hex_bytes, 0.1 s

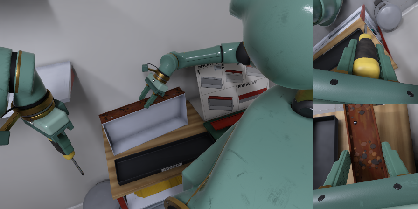R -92 524 623, -61 74 -29, -44 -1 90, 52. L -255 356 271, 0 100 0, -85 0 52, 29. Base. Camera 1568, -5 66 75, 100 7 0

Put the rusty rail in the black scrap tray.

81A8007E48008008009F2800800800800800800FFC800800800
